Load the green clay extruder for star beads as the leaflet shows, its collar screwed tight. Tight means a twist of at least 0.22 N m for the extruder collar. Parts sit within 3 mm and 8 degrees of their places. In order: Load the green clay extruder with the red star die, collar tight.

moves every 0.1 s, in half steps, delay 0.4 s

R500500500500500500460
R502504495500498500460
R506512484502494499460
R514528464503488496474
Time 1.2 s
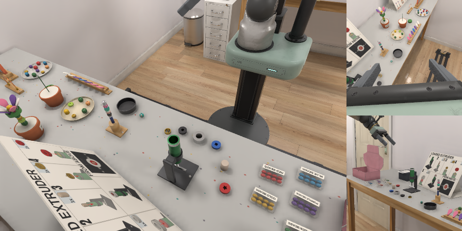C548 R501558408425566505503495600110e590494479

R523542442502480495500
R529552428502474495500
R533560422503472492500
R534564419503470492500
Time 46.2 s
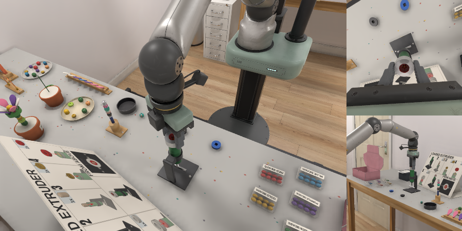C548 R492609326500600500555500417041e532532405

R498500501500604500500
R500500500500604500500
R500500500500604500500
R500500500502602499500
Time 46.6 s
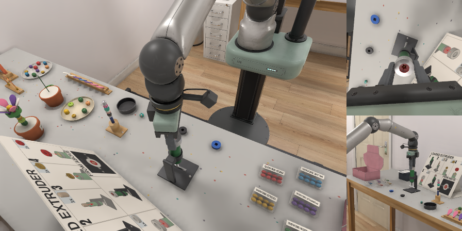C548 R492609326500600500478500402041e535531403

R500500500502602499500
R500500500502604499500
R501500502502604499500
R501500502502598499500
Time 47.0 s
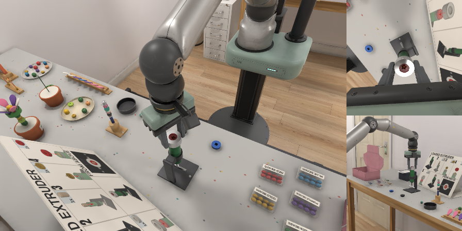C548 R492609326500600499415500448041e540530400

R501500502500576500500
R501502502500550500500e516506488
R501502502502536499510e536516473
R501500502500522500509
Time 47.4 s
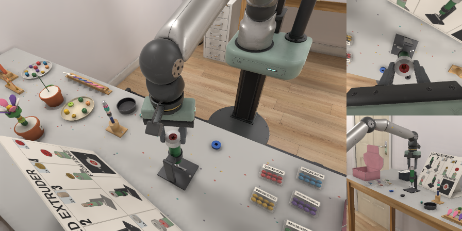C548 R492610326500600500405500533041e545531397

Re513504491
R498498501500500500500
hold
hold
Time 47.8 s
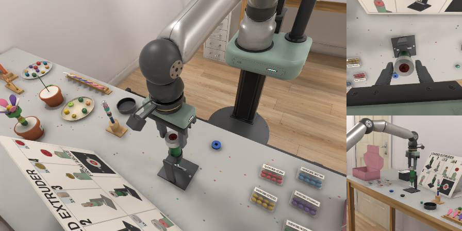C548 R493610326500600500419500558051e549533393

hold
R500500500500454500500
R500500500500408500500
R498500501500394500500
R500500500500392500500
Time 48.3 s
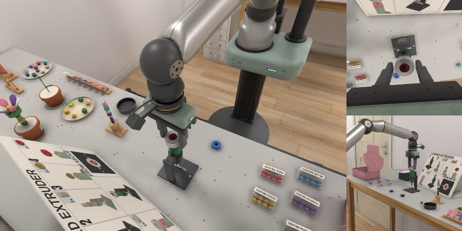C548 R492609326500600500419500559050e551533392

R500500500500392500500
R498500501500394500500
R500500500500394500500
R500500500500392500500
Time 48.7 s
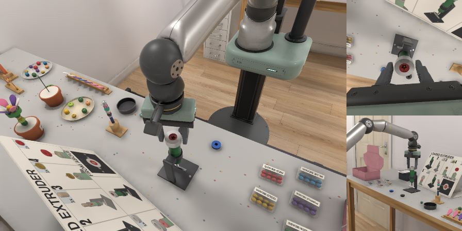C548 R492609326500600500400500508050e549532394

R500500500500392500500
R499500498500394500500
R500500500500394500500
R500500500502394499500
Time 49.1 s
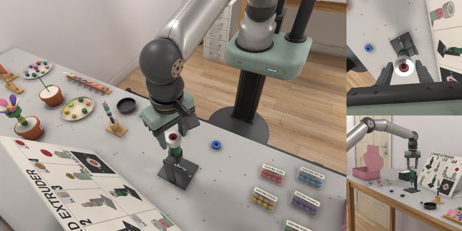C548 R492610326500600500427500432050e545531397

R500500500502392499500
R500502500500392500500
R500500500500394500500
R500498500500394500500
